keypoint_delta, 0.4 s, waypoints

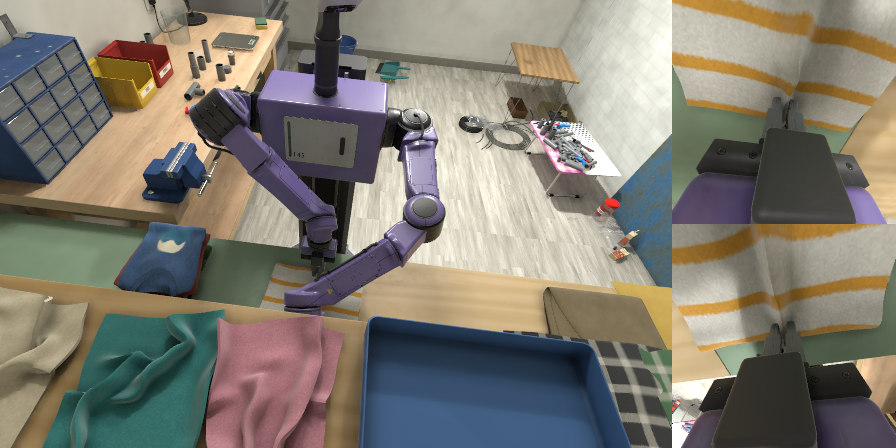R -1 875 558, -1 100 -10, -99 0 11, 10. L -26 876 362, 1 99 10, 99 0 -12, 10. Base. Camera 1686, 5 76 65, 100 -6 0

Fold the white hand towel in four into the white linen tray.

R499460501495501500504501499 L502461501495499501504499500 B500500500
